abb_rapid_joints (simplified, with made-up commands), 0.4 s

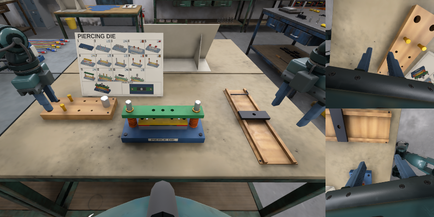R joints 104 72 -88 114 -79 103 -62, 388 -331 211, 0 0 -100, -96 -26 0, 68. L joints 89 61 -82 85 -91 97 -56, 497 386 146, -1 0 -100, 98 18 -1, 36. Torso joints 365. Base. Head 0 43. Camera 112 0 479, 73 0 -68, 0 -100 0
T_ROB_R: MoveAbsJ [104.2,71.6,-87.6,113.7,-79.3,102.7,-62.0], v10, fine, tool0;
T_ROB_R: g_MoveTo 67.9;
T_ROB_L: MoveAbsJ [88.7,60.6,-82.0,84.8,-90.8,97.3,-55.7], v10, fine, tool0;
T_ROB_L: g_MoveTo 35.9;
Set_torso [365.5];
Set_base [0.0,0.0,0.0];
Set_head [0.0,43.1];

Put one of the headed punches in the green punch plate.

T_ROB_R: MoveAbsJ [104.2,71.7,-87.6,113.7,-79.3,102.7,-62.0], v10, fine, tool0;
T_ROB_L: MoveAbsJ [85.4,48.4,-83.1,57.2,-94.4,91.5,-53.5], v300, fine, tool0;
